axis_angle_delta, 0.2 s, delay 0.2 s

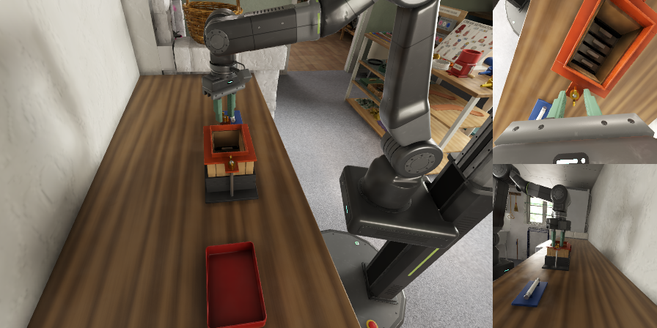R 591 8 134, 0 0 -100, 60 80 0, 34. Base. Camera 435 614 502, 11 -74 -67, -98 -17 3

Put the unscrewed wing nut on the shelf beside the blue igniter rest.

position: 0.0 0.0 0.0; gripper: 0.0
base: 0.0 0.0 0.0
